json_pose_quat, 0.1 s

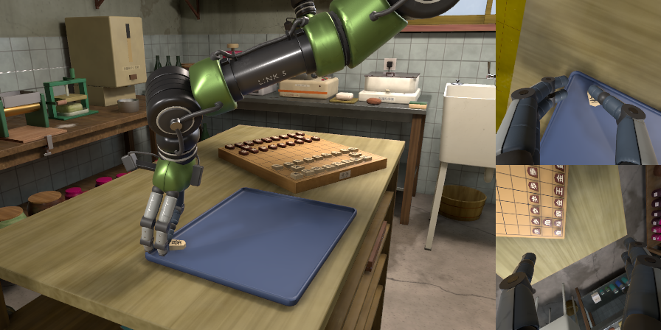R 745 -198 250, 26 0 -96, 96 -11 26, 126, tips 0 -75 146, 12 74 147, -12 74 147. L 548 532 31, 9 25 -96, 47 -86 -18, 30, tips 0 24 145, 12 -23 147, -12 -23 146. Base. Camera 81 911 349, 58 -75 -31, -79 -61 -1
{"right": {"position": [0.745, -0.198, 0.250], "rotation": [0.088, 0.738, 0.661, 0.100], "gripper": 0.126, "thumb": [0.000, -0.075, 0.146], "index": [0.012, 0.074, 0.147], "middle": [-0.012, 0.074, 0.147]}, "left": {"position": [0.548, 0.532, 0.031], "rotation": [0.112, -0.962, -0.237, -0.074], "gripper": 0.030, "thumb": [0.000, 0.024, 0.145], "index": [0.012, -0.023, 0.147], "middle": [-0.012, -0.023, 0.146]}, "base": [0.000, 0.000, 0.000]}

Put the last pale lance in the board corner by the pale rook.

{"left": {"position": [0.532, 0.518, 0.031], "rotation": [0.112, -0.962, -0.236, -0.074], "thumb": [0.000, 0.023, 0.145], "index": [0.012, -0.023, 0.146]}}
